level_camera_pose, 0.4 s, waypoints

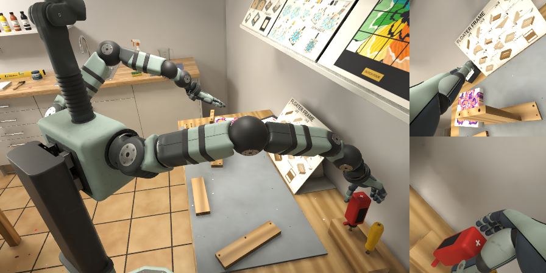R 439 599 564, 0 100 0, 99 0 12, 72, tips 13 -3 104, 17 82 105, 3 82 105, -10 82 102. L -21 512 1024, -1 100 -1, -89 -1 -45, 25, tips 47 -87 63, 23 -120 81, 4 -129 86, -15 -122 82. Base. Camera 816, -3 53 85, 100 7 0
R610650391500600500599500512072t500500500i500500500m500500500r500500500 L495628506499600499411499455025t500500500i500500500m500500500r500500500 B500500500

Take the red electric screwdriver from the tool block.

R610659391500600500599500512064t500505500i500494500m500495500r499496500
